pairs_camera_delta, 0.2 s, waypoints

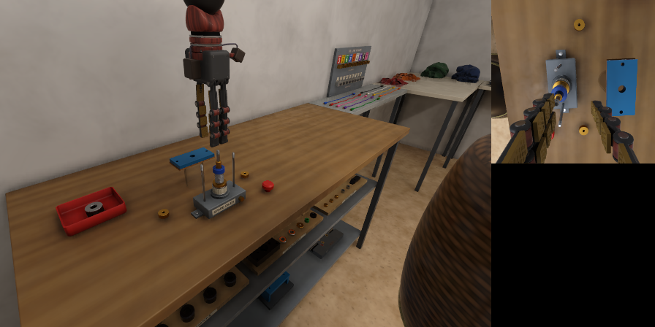R -82 -73 571, -2 87 49, -68 -37 63, 49. Camera 409, 1 -87 -49

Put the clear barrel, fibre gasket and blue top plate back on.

position x=-31 y=-18 z=+27 rotation rx=-0.2 ry=+0.1 rz=-0.2 grip=+21
